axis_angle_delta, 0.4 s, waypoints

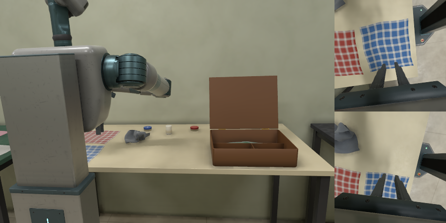R 411 58 137, 0 2 -100, -100 -1 0, 32. L 410 287 136, 0 -2 -100, -100 -1 0, 32. Base. Camera -834 -492 535, 96 14 -23, 13 -99 -4

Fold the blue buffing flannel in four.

right position: 0.0 -0.1 0.0; rotation: 0.97 0.13 -0.21 0.1
left position: 0.0 -0.1 0.0; rotation: 0.98 0.19 0.01 0.1
base: 0.8 5.0 0.0
